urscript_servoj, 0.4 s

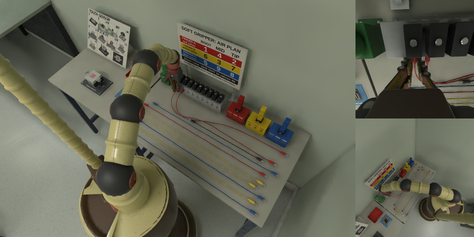R joints -42 63 18 56 0 44 24, 583 502 901, 0 0 -100, 31 -95 0, 12. Torso joints 427. Base. Camera 109 -364 2135, 24 47 -85, 81 -58 -9
servoj([-0.7355, 1.1036, 0.3068, 0.9688, 0.0014, 0.7631, 0.4156])
rq_move(232)
set_torso([0.427])
set_base([0.000, 0.000, 0.0000])

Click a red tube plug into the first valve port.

servoj([-0.7365, 1.0960, 0.3121, 0.9752, -0.0038, 0.7444, 0.4223])
rq_move(254)
set_base([0.000, 0.000, -0.0004])
